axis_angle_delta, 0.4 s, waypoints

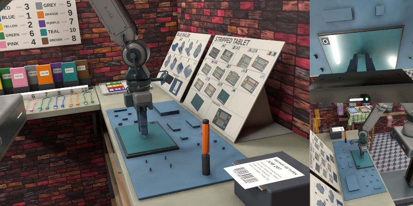R 512 98 37, 0 0 -100, 5 -100 0, 20. Base. Camera 406 -747 359, 17 95 -28, 98 -19 -8

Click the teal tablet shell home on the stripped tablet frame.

position: 0.0 0.0 -1.0
base: 0.0 0.0 0.0
